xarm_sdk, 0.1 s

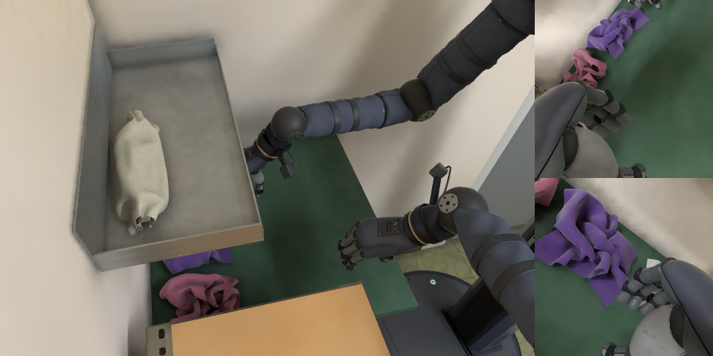R 607 -285 68, 0 0 -100, 99 -13 0, 45, tips 15 17 124, 21 77 125, 4 77 125, -12 77 122, -28 79 109. L 418 -34 123, 0 0 -100, -88 47 0, 45, tips 15 -17 124, 21 -77 125, 4 -77 125, -12 -78 122, -27 -80 109. Camera 713 286 818, -18 -62 -76, -96 28 -1
right.set_servo_cartesian([606.8, -285.0, 68.3, 179.8, 0.0, 82.5])
right.set_gripper_position(400)
right.move_thumb(14.9, 16.7, 124.4)
right.move_index(21.3, 76.6, 125.3)
right.move_middle(4.1, 77.1, 125.4)
right.move_ring(-12.3, 77.4, 122.0)
right.move_little(-27.8, 79.3, 109.5)
left.set_servo_cartesian([417.6, -33.9, 123.0, -179.9, -0.1, -118.1])
left.set_gripper_position(402)
left.move_thumb(15.1, -17.0, 124.5)
left.move_index(20.9, -77.2, 125.4)
left.move_middle(4.1, -77.4, 125.4)
left.move_ring(-12.4, -77.9, 121.5)
left.move_little(-27.3, -79.9, 109.5)

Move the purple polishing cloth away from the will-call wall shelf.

right.set_servo_cartesian([617.6, -284.1, 64.1, 179.8, 0.0, 80.5])
right.set_gripper_position(356)
right.move_thumb(14.9, 21.7, 124.4)
right.move_index(21.3, 73.6, 125.3)
right.move_middle(4.1, 75.1, 125.4)
right.move_ring(-12.4, 75.9, 122.0)
right.move_little(-27.8, 77.8, 109.5)
left.set_servo_cartesian([417.8, -33.9, 122.8, -179.9, -0.1, -118.1])
left.move_thumb(15.2, -16.8, 124.5)
left.move_index(20.9, -76.8, 125.4)
left.move_middle(4.1, -77.2, 124.9)
left.move_ring(-12.4, -77.7, 121.5)
left.move_little(-27.2, -80.5, 109.5)
